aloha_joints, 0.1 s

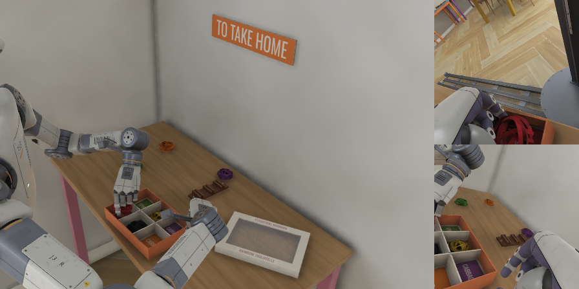R joints 60 48 -74 95 117 -44 -40, 521 -80 128, -15 40 -91, 40 86 31, 5, tips 15 32 125, 15 62 125, 7 43 74, -10 40 66, -22 39 59. L joints 21 37 -31 114 81 -98 -60, 355 145 61, -10 4 -99, 37 93 0, 40, tips 15 -8 124, 15 -84 125, 6 -44 67, -10 -41 59, -21 -40 53. Torso joints 679. Base. Camera 288 -907 905, 30 81 -51, 94 -33 3
[0.361, 0.639, -0.540, 1.986, 1.421, -1.715, -1.042, 0.42, 0.015, -0.008, 0.124, 0.015, -0.084, 0.125, 0.006, -0.044, 0.067, -0.010, -0.041, 0.059, -0.021, -0.040, 0.053, 1.053, 0.834, -1.299, 1.650, 2.041, -0.762, -0.690, 0.06, 0.015, 0.032, 0.125, 0.015, 0.062, 0.125, 0.007, 0.043, 0.074, -0.010, 0.040, 0.066, -0.022, 0.039, 0.059, 0.679, 0.000, 0.000, 0.000]

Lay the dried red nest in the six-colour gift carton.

[0.342, 0.636, -0.552, 1.967, 1.396, -1.688, -1.081, 0.27, 0.015, -0.014, 0.124, 0.015, -0.079, 0.125, 0.006, -0.044, 0.066, -0.010, -0.041, 0.059, -0.021, -0.040, 0.054, 1.053, 0.834, -1.299, 1.650, 2.042, -0.762, -0.690, 0.06, 0.015, 0.032, 0.125, 0.015, 0.063, 0.126, 0.007, 0.043, 0.074, -0.010, 0.040, 0.066, -0.022, 0.039, 0.059, 0.679, 0.000, 0.000, 0.000]
